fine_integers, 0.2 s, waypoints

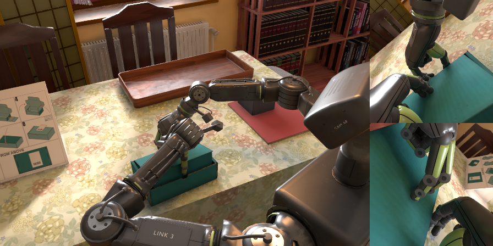R 593 33 809, 11 3 -99, 25 97 6, 28, tips 15 25 124, 24 68 125, 6 69 126, -10 40 66, -21 39 60. L 484 86 850, 6 -1 -100, -98 20 -6, 83, tips 15 -1 125, 24 -98 125, 6 -101 124, -10 -41 59, -21 -40 54. Base. Camera -143 529 1544, 64 -50 -58, -63 -77 -5
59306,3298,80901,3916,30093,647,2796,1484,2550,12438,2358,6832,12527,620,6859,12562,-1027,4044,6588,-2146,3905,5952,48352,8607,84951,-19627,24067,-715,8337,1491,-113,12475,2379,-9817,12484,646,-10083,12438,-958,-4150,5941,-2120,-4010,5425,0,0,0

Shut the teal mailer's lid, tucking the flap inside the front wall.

59308,2768,81871,3857,30093,608,2812,1495,2551,12440,2433,6829,12529,613,6958,12580,-1035,3966,6641,-2056,3860,5981,47085,8862,84426,-19756,24236,-295,8500,1490,398,12426,2367,-9540,12542,639,-9686,12544,-967,-4028,6591,-2085,-3962,5684,4,7,0
